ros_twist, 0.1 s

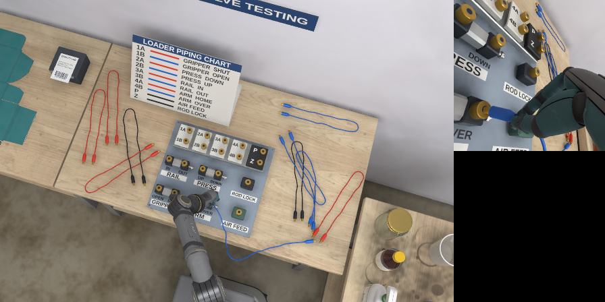R 440 143 98, -14 -24 -96, 87 -50 0, 0, tips 16 32 105, 14 44 106, 5 37 55. Base. Camera 102 19 1957, 28 7 -96, 29 -96 2

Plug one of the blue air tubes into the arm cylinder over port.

twist: {linear: {x: 0.014, y: 0.026, z: 0.005}, angular: {x: 0.00, y: 0.00, z: 0.00}}
gripper: {position: 0.000}
thumb: {thumb_x: 0.000, thumb_y: 0.000, thumb_z: 0.000}
index: {index_x: 0.000, index_y: 0.000, index_z: 0.000}
middle: {middle_x: 0.000, middle_y: 0.000, middle_z: 0.000}
cmd_vel: {linear: {x: 0.000, y: 0.000}, angular: {z: 0.00}}
